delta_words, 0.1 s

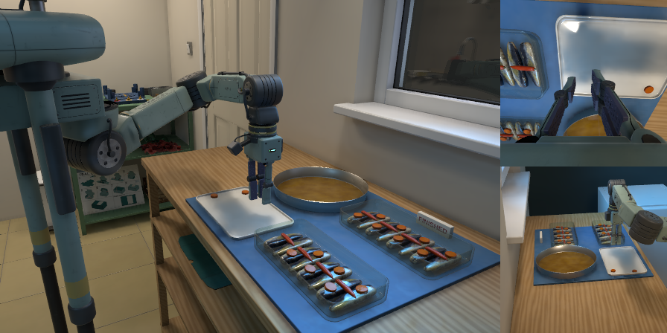R 30 366 826, 1 100 0, -50 1 87, 27. Base. Camera 451, 0 34 94, 100 0 0

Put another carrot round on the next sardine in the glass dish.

R left 16 away 56 cw 1 tipleft 1 B500500500
